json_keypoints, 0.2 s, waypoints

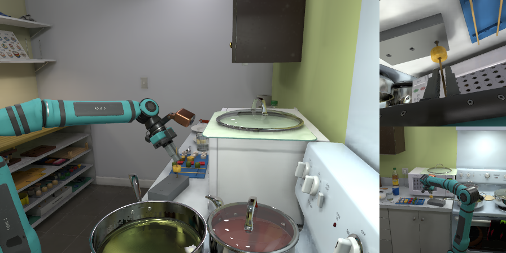R 540 238 122, 55 -21 -80, 40 92 3, 12. Base. Camera 642 -783 491, -5 97 -23, 100 5 -2
{"arm": {"points": [473.3, 264.0, 218.2, 533.3, 223.7, 121.1, 546.1, 253.1, 122.1]}, "base": [0.0, 0.0, 0.000]}

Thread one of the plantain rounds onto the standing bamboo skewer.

{"arm": {"points": [464.6, 263.6, 206.4, 534.6, 223.6, 116.1, 544.9, 253.9, 116.3]}, "base": [0.1, 0.2, 0.000]}
